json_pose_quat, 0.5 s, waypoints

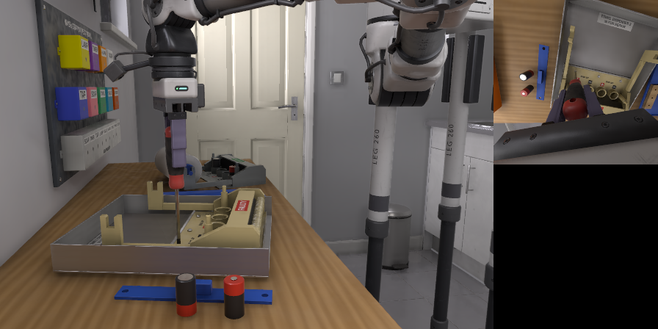R 671 -45 172, 0 -1 -100, -10 -99 1, 31. Base. Camera 861 565 278, -45 -87 -19, -89 46 -1
{"arm": {"position": [0.671, -0.045, 0.172], "rotation": [0.004, 0.999, -0.051, 0.000], "gripper": 0.031}, "base": [0.000, 0.000, 0.000]}

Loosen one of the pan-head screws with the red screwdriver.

{"arm": {"position": [0.672, -0.046, 0.171], "rotation": [0.000, 0.862, 0.507, -0.003], "gripper": 0.021}}
